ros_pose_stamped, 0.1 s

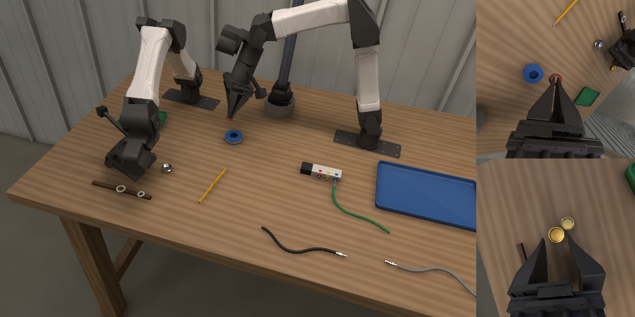R 446 -343 831, -5 -54 -84, -100 6 1, 41. L 237 -79 914, 32 -25 -91, 47 -80 38, 4. Camera 1046 244 1541, -69 -26 -67, -37 93 3
right_pose: {position: {x: 0.4456, y: -0.3432, z: 0.8308}, orientation: {x: 0.657, y: -0.698, z: 0.189, w: 0.211}}
right_gripper: {position: 0.0410}
left_pose: {position: {x: 0.2375, y: -0.0791, z: 0.9136}, orientation: {x: 0.940, y: 0.272, z: 0.122, w: 0.169}}
left_gripper: {position: 0.0043}

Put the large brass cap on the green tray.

right_pose: {position: {x: 0.4448, y: -0.3434, z: 0.8261}, orientation: {x: 0.657, y: -0.698, z: 0.189, w: 0.212}}
left_gripper: {position: 0.0062}
